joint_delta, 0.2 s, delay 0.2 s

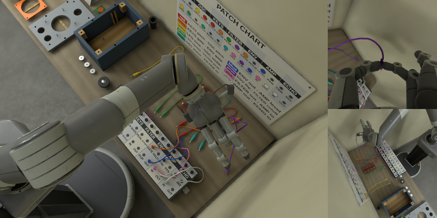R joints 57 39 48 98 114 -90 1, 573 -443 348, -2 -83 -56, -57 -44 69, 3, tips 0 -16 159, 30 95 176, 0 10 161, -30 95 177. Torso joints 877. Base. Camera 311 -425 1184, 23 22 -95, 66 -75 -2

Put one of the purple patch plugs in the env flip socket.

R574349519569407637793497t500519487i500501500m500471478r500500500 B500500500
